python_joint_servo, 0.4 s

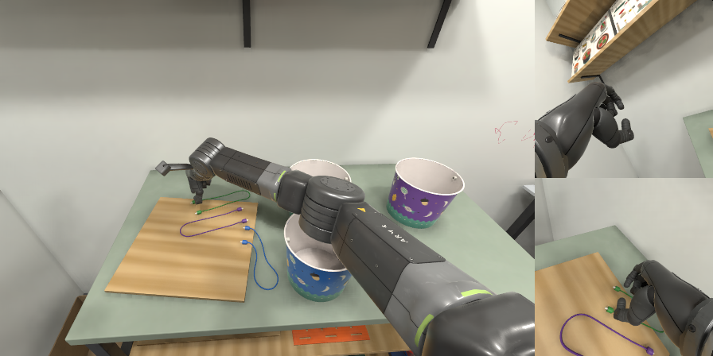R joints 76 11 -74 46 54 -54 39, 702 -71 52, -1 12 -99, 100 3 0, 13, tips 17 26 107, 17 65 108, 6 44 74, -10 41 66, -21 39 59. L joints 61 74 -59 124 1 -39 88, 548 272 284, 77 -20 -61, -62 0 -78, 11, tips 17 -28 106, 18 -64 108, 6 -43 75, -10 -41 66, -22 -39 59. Torso joints 303. Base. Camera 90 -32 568, 72 -33 -61, -40 -92 2
right.servo_j([1.334, 0.190, -1.294, 0.805, 0.940, -0.946, 0.688])
right.gripper.move(0.013)
right.move_thumb(0.017, 0.026, 0.107)
right.move_index(0.017, 0.065, 0.108)
right.move_middle(0.006, 0.044, 0.074)
right.move_ring(-0.010, 0.041, 0.066)
right.move_little(-0.021, 0.039, 0.059)
left.servo_j([1.059, 1.292, -1.035, 2.169, 0.012, -0.677, 1.542])
left.gripper.move(0.011)
left.move_thumb(0.017, -0.028, 0.106)
left.move_index(0.018, -0.064, 0.108)
left.move_middle(0.006, -0.043, 0.075)
left.move_ring(-0.010, -0.041, 0.066)
left.move_little(-0.022, -0.039, 0.059)
torso.move(0.303)
base.move(0.000, 0.000, 0.000)

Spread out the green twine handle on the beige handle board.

right.servo_j([1.318, 0.182, -1.296, 0.788, 0.923, -0.920, 0.692])
right.gripper.move(0.007)
right.move_thumb(0.018, 0.028, 0.106)
right.move_index(0.018, 0.063, 0.108)
right.move_middle(0.006, 0.044, 0.073)
right.move_ring(-0.010, 0.040, 0.066)
right.move_little(-0.021, 0.039, 0.060)
left.servo_j([1.058, 1.292, -1.035, 2.168, 0.011, -0.675, 1.543])
left.gripper.move(0.009)
left.move_thumb(0.018, -0.030, 0.106)
left.move_index(0.017, -0.064, 0.107)
left.move_middle(0.006, -0.043, 0.074)
left.move_ring(-0.010, -0.040, 0.066)
left.move_little(-0.021, -0.039, 0.059)
